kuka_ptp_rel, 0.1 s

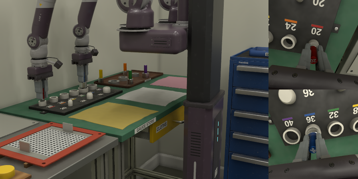R joints -18 50 27 85 1 19 23, 446 -60 913, 0 1 -100, 10 99 1, 18. L joints 3 54 26 80 1 20 -10, 474 206 894, -1 -1 -100, 10 99 -1, 17. Torso joints 852. Base. Camera -466 1356 1262, 40 -88 -23, -91 -41 -1

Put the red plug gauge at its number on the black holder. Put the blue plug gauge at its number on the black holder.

R: PTP_REL {A1 0.00, A2 0.34, A3 0.02, A4 -0.24, A5 0.00, A6 -0.12, A7 0.00}
R: GRIP(0.0)
L: GRIP(0.1)
